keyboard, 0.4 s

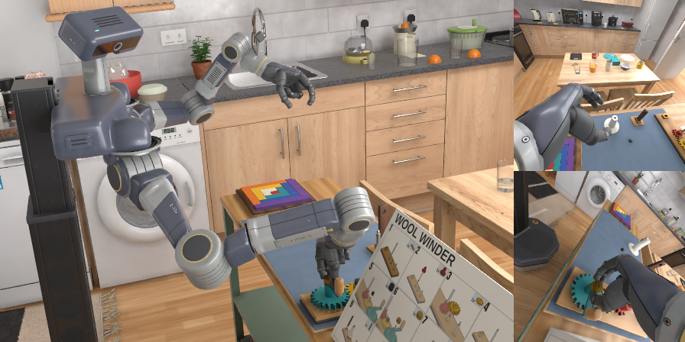R 108 695 1173, -1 100 0, -21 0 98, 26, tips 15 26 124, 24 68 126, 6 67 125, -10 41 66, -21 39 60. L 87 424 1657, 28 76 -59, -91 0 -42, 50, tips 15 -15 124, 24 -79 125, 6 -80 125, -10 -40 66, -22 -39 59. Base. Camera 782, -3 35 94, 100 7 0

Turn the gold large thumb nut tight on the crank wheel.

R> a1 x7 thumb 0 5 0 index 0 -6 -1 middle 0 -5 0 L> x1
